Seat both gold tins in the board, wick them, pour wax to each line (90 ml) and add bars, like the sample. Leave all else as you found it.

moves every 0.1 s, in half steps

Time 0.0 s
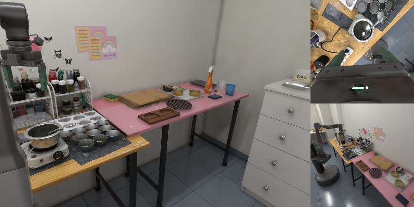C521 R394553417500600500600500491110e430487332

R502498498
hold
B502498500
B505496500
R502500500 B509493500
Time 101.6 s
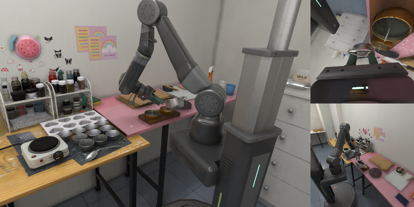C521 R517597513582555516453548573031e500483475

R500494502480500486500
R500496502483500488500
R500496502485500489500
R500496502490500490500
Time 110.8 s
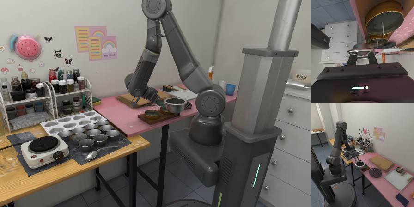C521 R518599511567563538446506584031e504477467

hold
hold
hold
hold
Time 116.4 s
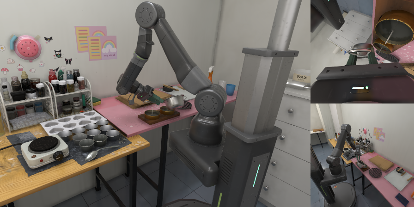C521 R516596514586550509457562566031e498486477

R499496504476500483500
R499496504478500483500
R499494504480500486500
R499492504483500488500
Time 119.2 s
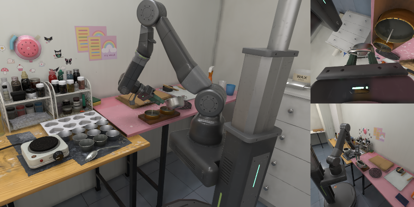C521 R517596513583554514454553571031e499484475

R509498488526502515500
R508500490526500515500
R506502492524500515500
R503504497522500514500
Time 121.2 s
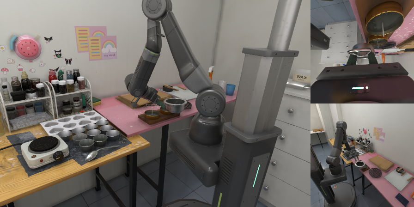C521 R518599511567564538446506584031e504477467

hold
hold
hold
hold
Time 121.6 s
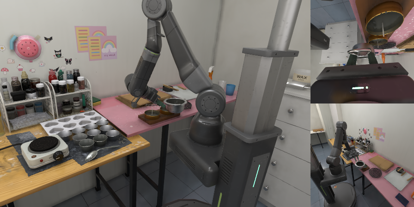C521 R518599511567564538446506584031e504477467

hold
hold
hold
hold
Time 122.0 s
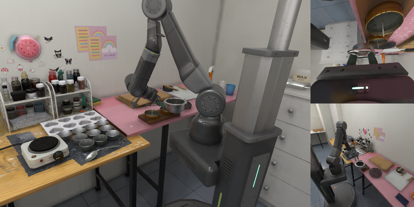C521 R518599511567564538446506584031e504477467

hold
hold
hold
hold
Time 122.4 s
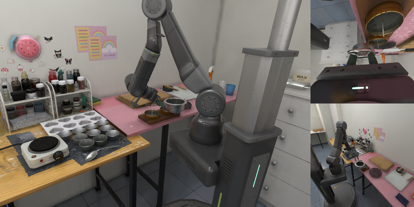C521 R518599511567564538446506584031e504477467

hold
hold
hold
hold
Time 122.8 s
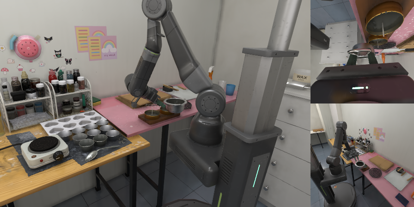C521 R518599511567564538446506584031e504477467

hold
hold
hold
hold
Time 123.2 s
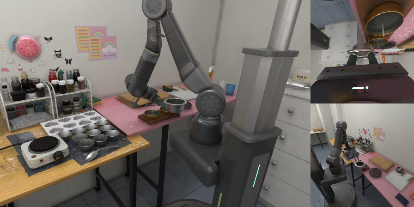C521 R518599511567564538446506584031e504477467

hold
hold
hold
hold
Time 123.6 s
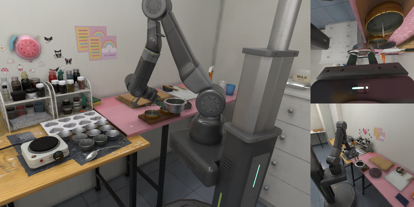C521 R518599511567564538446506584031e504477467

hold
hold
hold
hold
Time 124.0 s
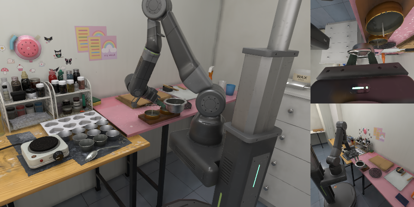C521 R518599511567564538446506584031e504477467

hold
hold
hold
hold
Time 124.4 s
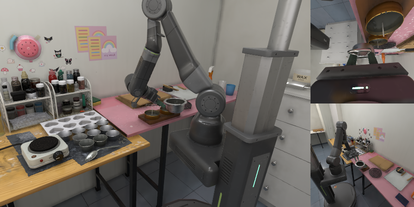C521 R518599511567564538446506584031e504477467

hold
hold
hold
hold
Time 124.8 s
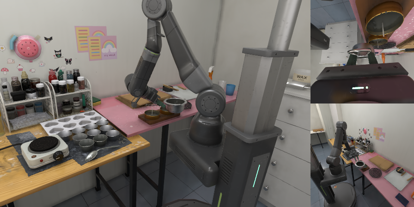C521 R518599511567564538446506584031e504477467

hold
hold
hold
hold
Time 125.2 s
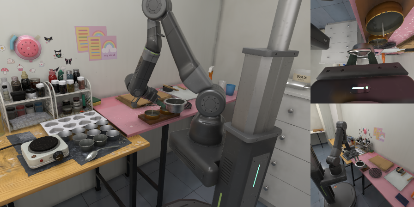C521 R518599511567564538446506584031e504477467

hold
R506484490
R504472481
R485468460502492500500
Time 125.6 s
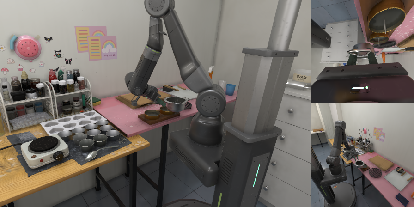C521 R518596508567564539446506584031e507475464

R460470443502484500500
R437480432502480500500
R425490431500480500500
R420498430500478500500
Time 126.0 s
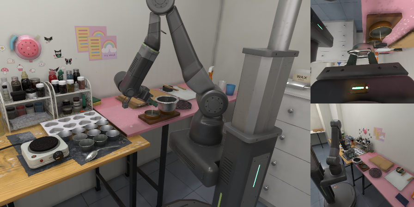C521 R504592494560563549434505575031e507473451

R420498430500478502500
R419498430500478502500
R419496430500478500500
R419496430500478500500
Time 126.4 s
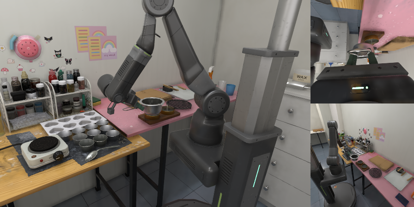C521 R487592478551564558422505563031e504476439

R419498430500478502500
R419498430500476502500
R419496430500476502500
R421496432500478502500
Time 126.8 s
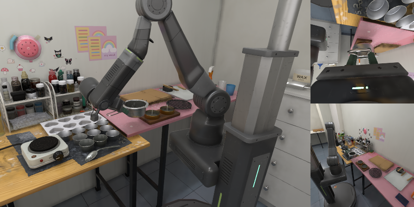C521 R469591463539564566412503548031e501480428

R419496432502478502500
R419498430502478502500
R419496430500478500500
R419496430500478502500
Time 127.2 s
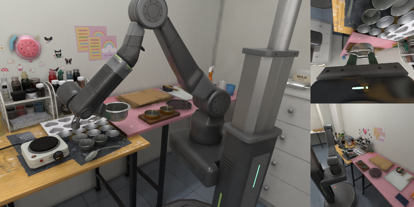C521 R451591448527564572406503533031e497485418

R419496430500478502500
R419496430502476502500
R419496430502476502500
R420496430500478502500
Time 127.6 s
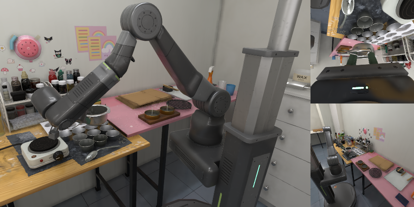C521 R435590434515564575402502519031e493493410

R419496430500478502500
R419496430500478502500
R418496428502476502500
R418496428500476502500
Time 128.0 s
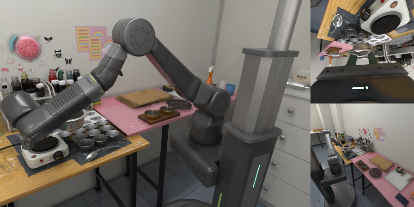C521 R415590416500564577400501500031e488504401

R419500432500476502500
R429516440500480502500
R442534452502484502500
R465546471502490502500
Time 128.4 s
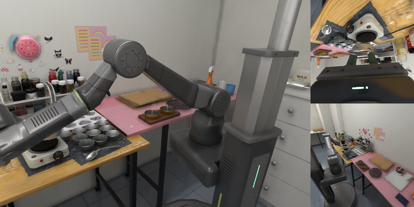C521 R401595404490563577401500487031e483518394

R486546491
R498534500
R501520504
R502510502
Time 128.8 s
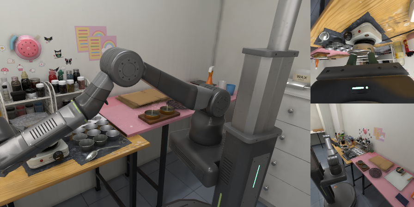C521 R400601403489563577401500486031e481523393

hold
hold
R501500504
hold
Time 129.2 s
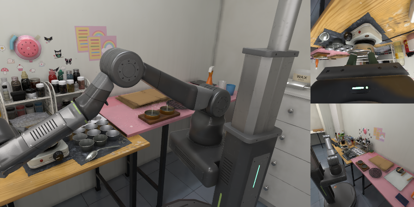C521 R400602403489563577401500486031e481524392

hold
R500500502498500500519
hold
hold
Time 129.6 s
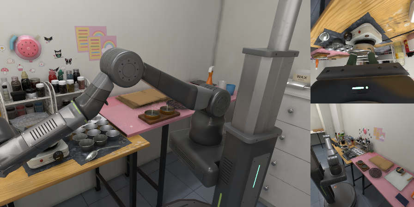C521 R400602403489563577401500486031e481524392

hold
hold
hold
hold
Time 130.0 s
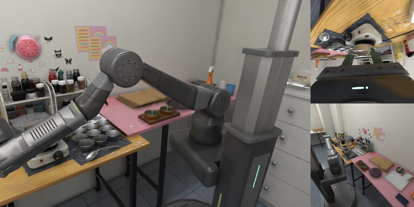C521 R400602403489563577401499486050e481524392

hold
R503476503
R503450503
R508424506
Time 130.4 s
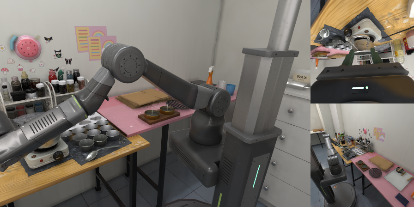C521 R400595403489563576401499486050e482521393

R518418514496502501500
R537448527483512506500
R558490538470524511497
R572518547462530513500
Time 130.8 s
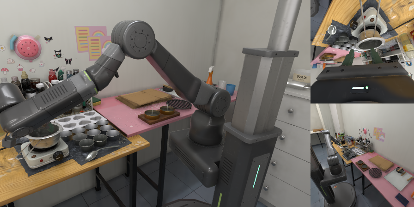C521 R409587409493574567400492498050e488505399

R577530552460530513500
R577534552459530511500
R577532552459530511500
R577532550459530511500
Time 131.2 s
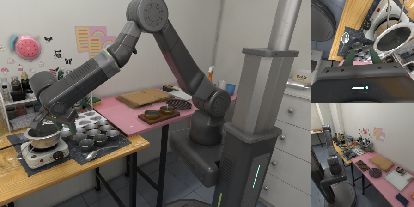C521 R426595420498590543404486523047e497488412

R577530550460530513496
R577530550460530513500
R577530550461528511500
R575530551461528511500
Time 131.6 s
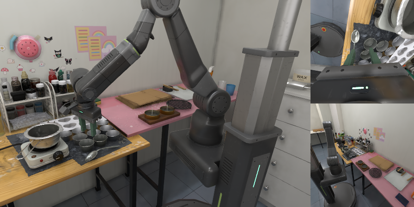C521 R442602431495599516413488547043e506477425

R573528549462528513500
R566524545464528512500
R558520538469524509497
R546516531475518508500
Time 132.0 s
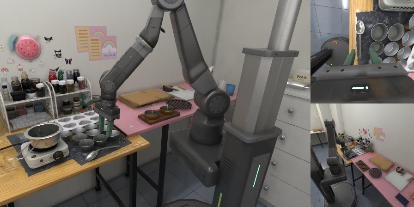C521 R455607440488599493424495565043e512471436

R536512525481514506500
R527508519486510503500
R519504512490506502500
R510502506494504501500
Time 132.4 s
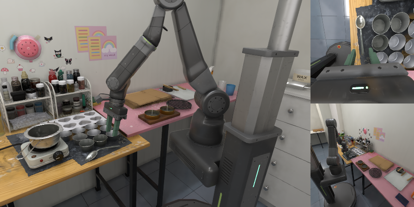C521 R460608443484597485429499570040e513470441

R507502505
hold
hold
hold
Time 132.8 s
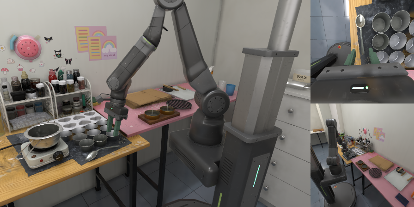C521 R461609443484597484429500571040e513470442

R504516501500500500494
R507534503
R507554503
R507564503498502500500
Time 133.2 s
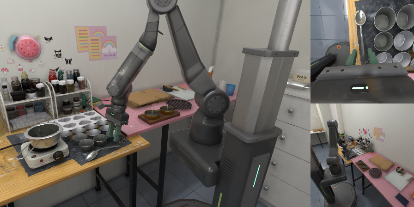C521 R462617444484597484430500571034e507473441

R504560501
R502546502500500500500
R502532500
R502520500
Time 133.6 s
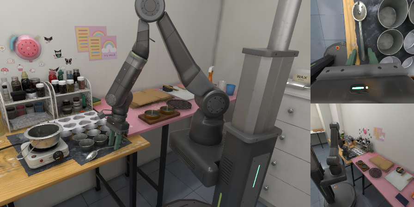C521 R462627444484597484430500571034e498480441

hold
R502502502
R500500502500500500492
hold
